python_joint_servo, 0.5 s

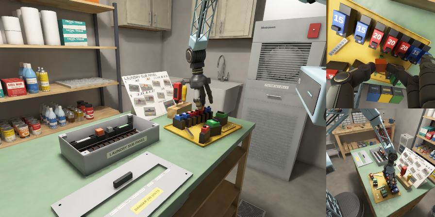R joints 16 49 -19 106 13 35 47, 564 -344 126, -17 -4 -98, 2 -100 4, 20, tips 0 -22 175, 30 103 173, 0 21 177, -30 96 175. Torso joints 705. Camera 252 626 424, 47 -82 -31, -86 -50 1
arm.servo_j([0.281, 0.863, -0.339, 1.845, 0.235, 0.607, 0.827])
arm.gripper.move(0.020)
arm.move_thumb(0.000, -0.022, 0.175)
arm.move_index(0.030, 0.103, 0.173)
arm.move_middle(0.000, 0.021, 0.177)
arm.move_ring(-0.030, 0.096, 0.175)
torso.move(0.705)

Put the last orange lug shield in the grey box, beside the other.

arm.servo_j([0.289, 0.842, -0.127, 1.813, 0.080, 0.587, 0.426])
arm.gripper.move(0.005)
arm.move_thumb(0.000, 0.009, 0.159)
arm.move_index(0.030, 0.108, 0.170)
arm.move_middle(0.000, -0.026, 0.149)
